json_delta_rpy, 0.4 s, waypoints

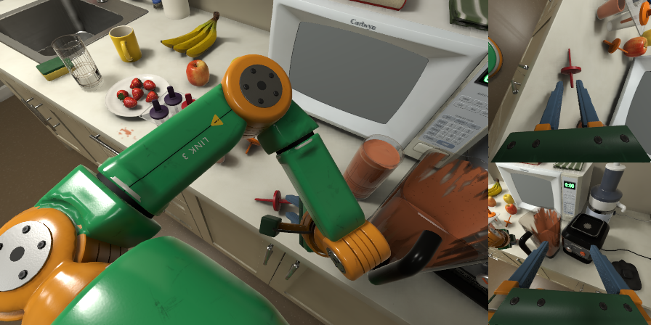R 250 -285 317, 80 27 -54, 29 -95 -4, 80. L 338 70 57, 42 42 -81, 67 45 59, 24. Camera 111 36 522, 47 31 -82, 55 -84 0

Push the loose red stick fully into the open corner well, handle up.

{"right": {"position": {"x": 0.4, "y": 0.4, "z": 0.0}, "rotation": {"roll": -0.1, "pitch": 0.0, "yaw": 0.0}}, "left": {"position": {"x": 22.3, "y": 16.9, "z": -30.4}, "rotation": {"roll": -0.1, "pitch": -0.1, "yaw": 0.0}}}
